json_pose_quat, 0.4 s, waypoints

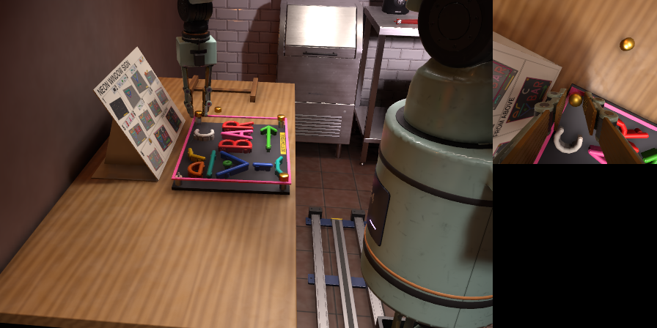R 610 -729 68, 0 0 -100, -94 -35 0, 35. Base. Camera 330 779 694, 6 -87 -48, -100 -8 2
{"arm": {"position": [0.610, -0.729, 0.068], "rotation": [0.001, 0.822, -0.570, 0.002], "gripper": 0.035}, "base": [0.000, 0.000, 0.000]}

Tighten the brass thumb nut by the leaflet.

{"arm": {"position": [0.609, -0.729, 0.069], "rotation": [0.000, 0.962, -0.273, 0.001]}}
